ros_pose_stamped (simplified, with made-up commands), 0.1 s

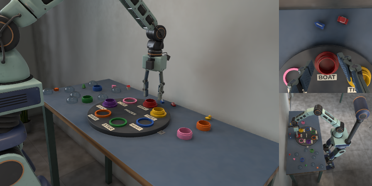R 584 -141 71, 1 0 -100, 23 -97 0, 62. Base. Camera -142 -792 412, 66 67 -33, 72 -69 4
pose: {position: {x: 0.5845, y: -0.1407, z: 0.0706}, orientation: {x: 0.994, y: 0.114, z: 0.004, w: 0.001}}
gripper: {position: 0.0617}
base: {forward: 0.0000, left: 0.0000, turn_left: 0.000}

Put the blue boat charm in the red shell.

pose: {position: {x: 0.6077, y: -0.1371, z: 0.0762}, orientation: {x: 0.980, y: 0.199, z: 0.003, w: -0.001}}
gripper: {position: 0.0291}
base: {forward: -0.0002, left: 0.0000, turn_left: 0.000}
